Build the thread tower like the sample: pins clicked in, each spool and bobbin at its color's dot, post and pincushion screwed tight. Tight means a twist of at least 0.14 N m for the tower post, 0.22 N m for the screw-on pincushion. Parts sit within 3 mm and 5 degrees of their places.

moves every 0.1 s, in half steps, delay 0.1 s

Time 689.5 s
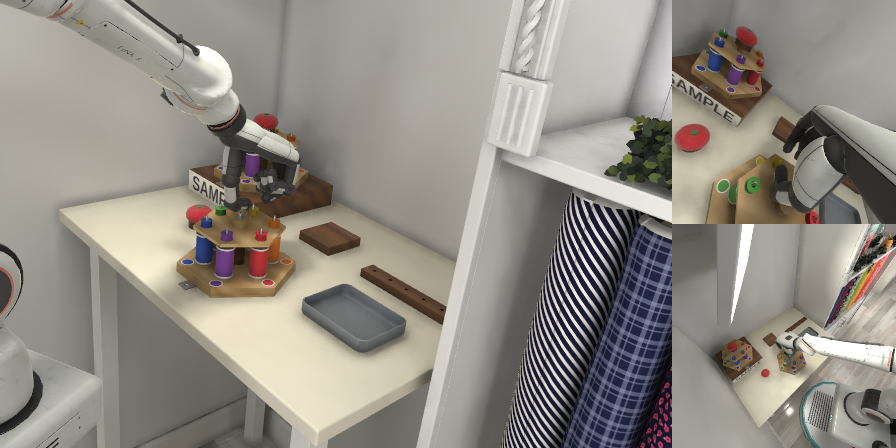C524 R480623531504600504573494568013t525542655i525591657m509562604r486557589l470555581e404520421

R500456500r500500503l500500502
R500468500r500500503
Rl500501502
R501496498
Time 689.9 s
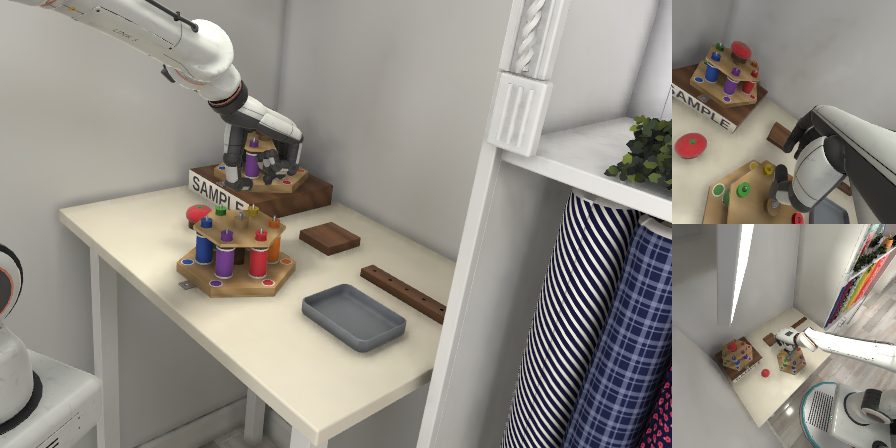C524 R480614532504600504573494568013t525543655i525591657m509562605r486557593l469555584e403520419

hold
hold
Rt500499501i499501502m500500501
Rt500493508i499512512m499500512
Rt499474520i500531521m497515544
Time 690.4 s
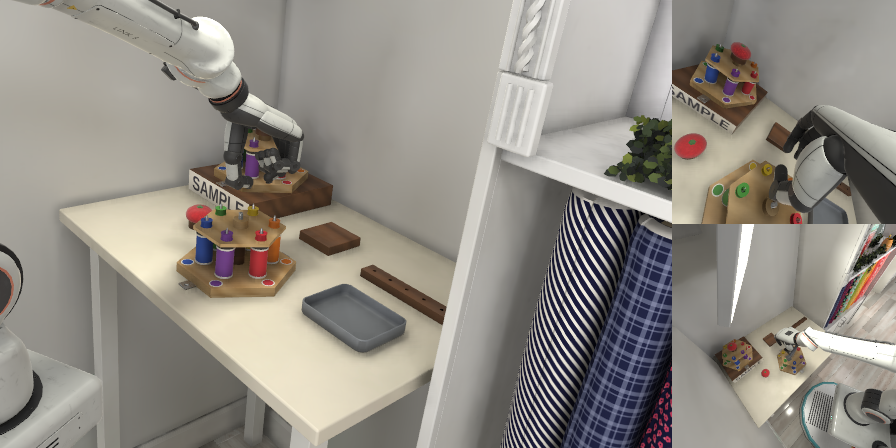C524 R480615531504600504573495568017t525540658i524595662m509561609r486557593l469556585e403520419

Rt498454520i505546517m498554566
Rt499455510i508537506m500573554
Rt498472499i508518499m503564523
Rt498488497i505509498m502536503
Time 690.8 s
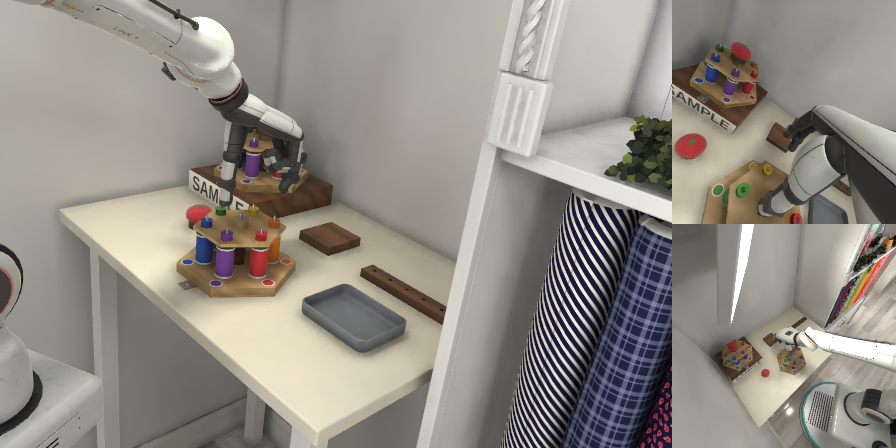C524 R480615531504600503573495568121t523492677i530642679m507625678r486557593l469556585e403520419

Rm501516499
hold
Rt500499500
hold
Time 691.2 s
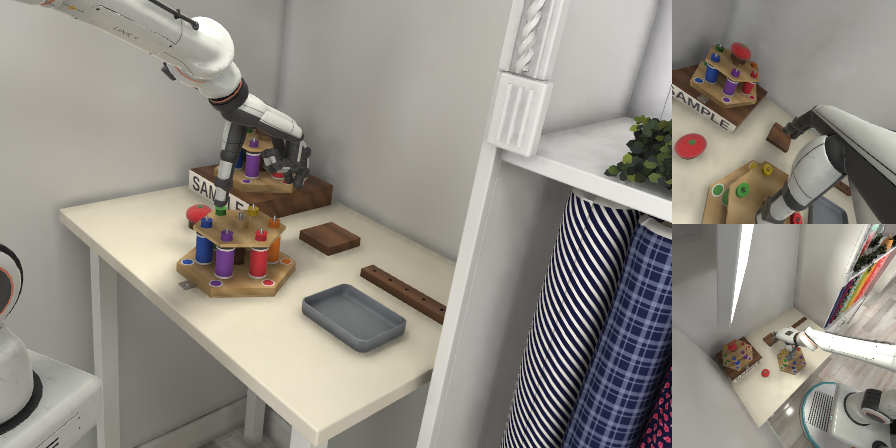C524 R480615531504600503573495568136t521485675i534649677m509649678r486557593l469556585e403520419

hold
R492496504t500506502i500499501m500499500
R486496512t500511502i500493501m500493500
R476500522498496499500t500511501i500488501m500488500
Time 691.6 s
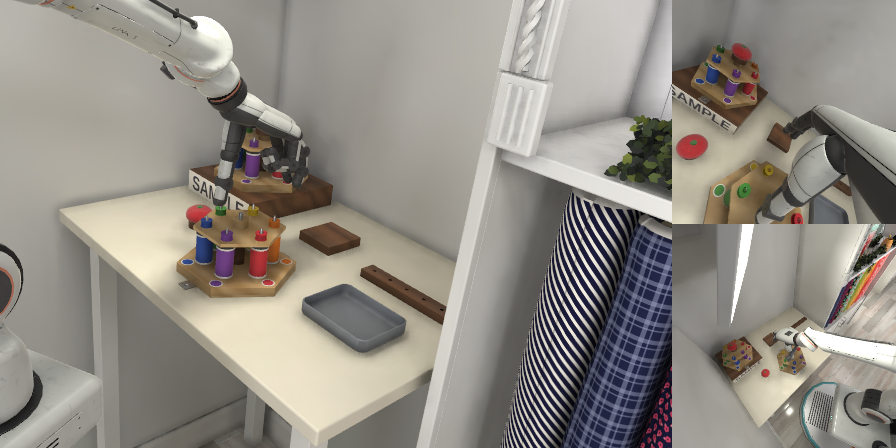C524 R479614532504600504573495568136t521488676i534647677m509649678r486557593l469556585e403520419

R467508529497494501500t500511500i500490500m500489500
R459512537499492502500t500509499m500488500
R452516543499492504500t500510500i500493499m500488500
R449520547499492504500t500512500i500490500m500488500
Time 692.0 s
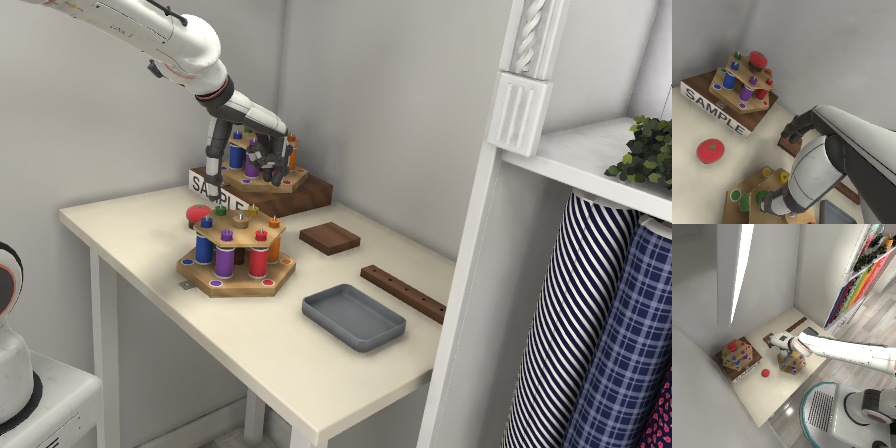C524 R470617541503600502569497572106t521504677i533632678m509630678r486557593l469556585e405520423

R446522550499490502500t500512500i500489500m500488500
R449522549499490502500t500510500i500489500m500489500
R452522545499492504500t500502500i500491500m500495500
R455524540499492504500t500502500i500496500m500497500
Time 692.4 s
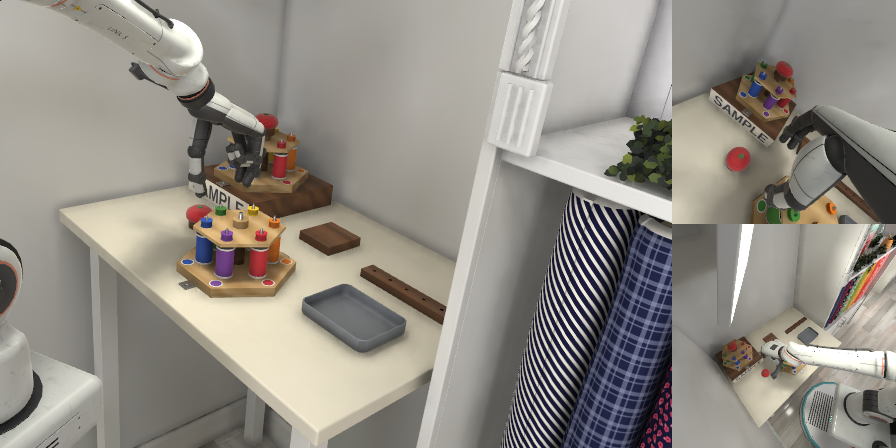C524 R458622551501600500565499576080t521516677i533618678m509617678r486557593l469556585e407521431

R461522536501492503500t500500499i500501500
R470522528501494503500t500506500i500499500m500496500r500500499l501500498
R474522521501496503500t500501500i500500499m500499500r500500501l501500500
R481522515t500506500i500496499m500497499r500500499l500500499
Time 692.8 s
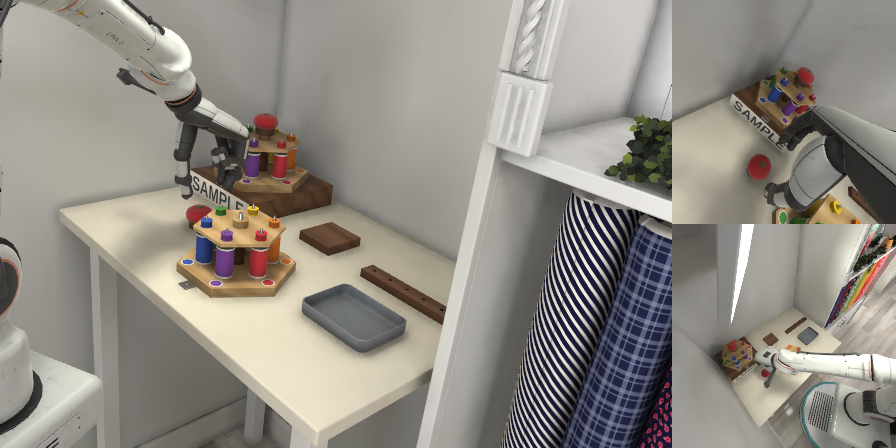C524 R451627558500600499561500579075t522519676i533617678m509614678r486557593l470556584e408522435

R489520509502498501500t500498500i500499500m500501500r500500501l500500501
R495516503
R498510499
R500504500
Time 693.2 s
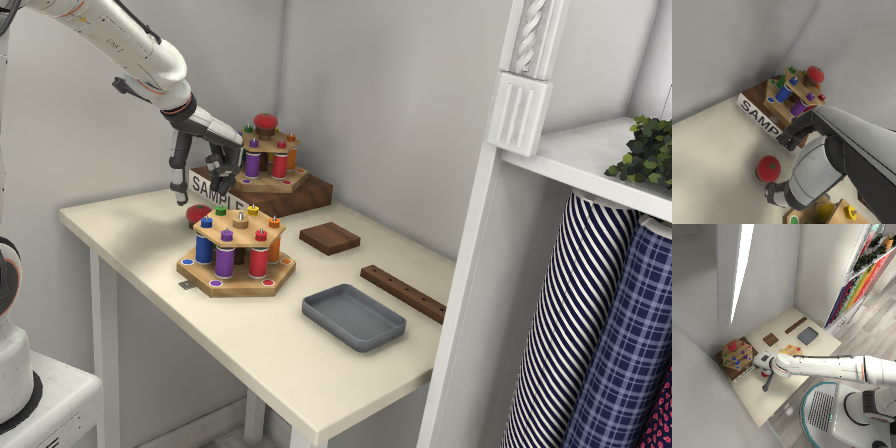C524 R449631560500600500560500580075t522518677i533616678m509615678r486557594l470556585e408523439

R501502498
hold
hold
hold
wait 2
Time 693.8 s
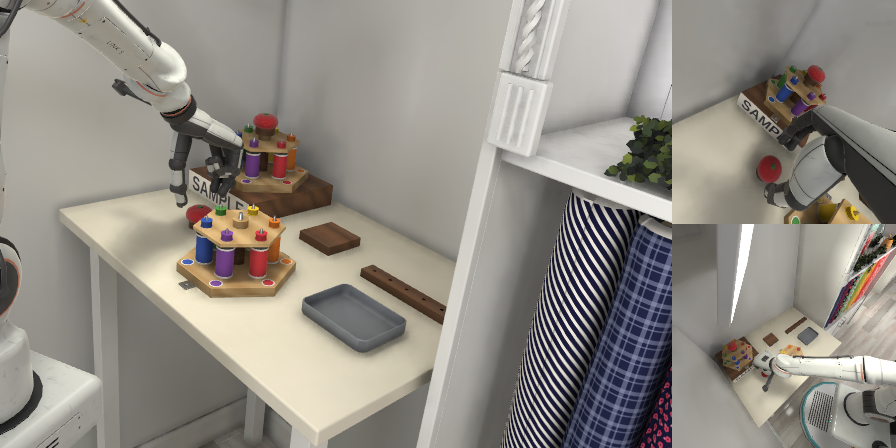C524 R449632560500600500560500580076t521518677i533616678m509615678r486557594l470556585e408523439

R499496496
hold
R501498498
hold
hold
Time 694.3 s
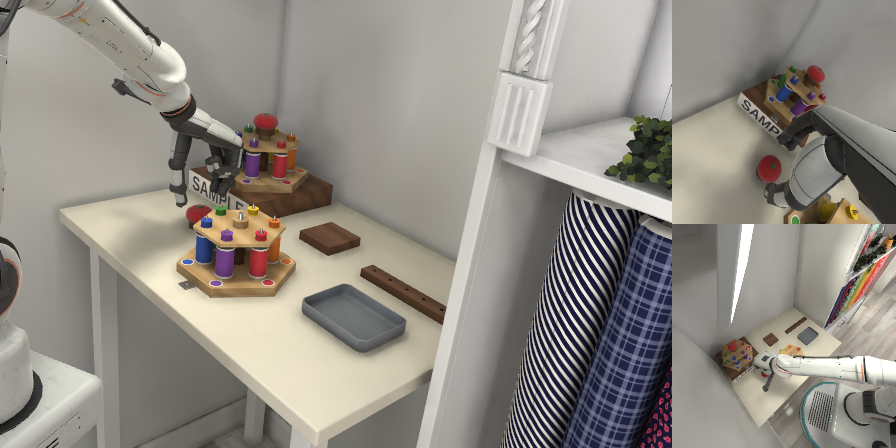C524 R449632560500600500560500580076t521518677i533616678m509615678r486557594l470556585e408523439

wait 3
R499516497t500505500i500495500m500495500
R497534497
R497540497t500505500i500495500m500495500
R500532500t500504500i500495500m500495500
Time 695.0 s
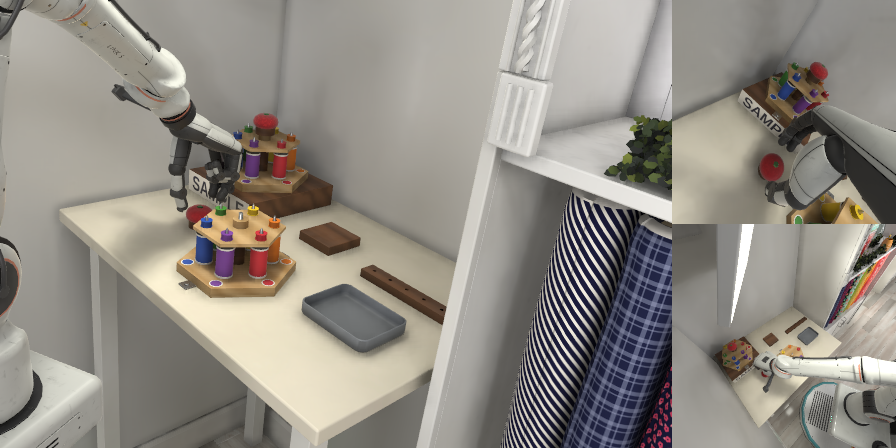C524 R449636559500600500560500580069t522521677i533612678m509611678r486557594l470556585e409523440

R500522500t500504500i500495500m500495500
R501516498t500504500i500495500m500495500
R499506497500500500500t500504500i500495500m500495500
Rt500504500i500495500m500495500
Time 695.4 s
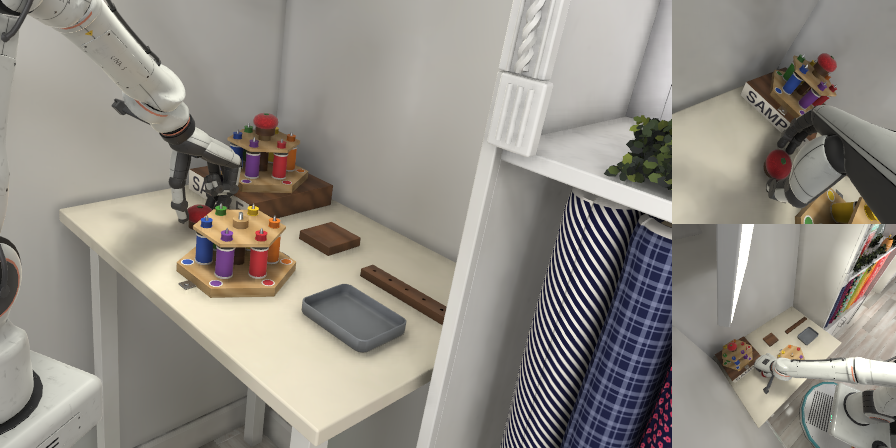C524 R449641560500600500560500580058t522526677i533606678m509605678r486557594l470556585e409524443

R501498498t500504500i500495500m500495500
Rt499499500i500495500m500499500
Rt500502499i500499499m500498499
Rt500510498i500497499m500496498r500500497l500500498
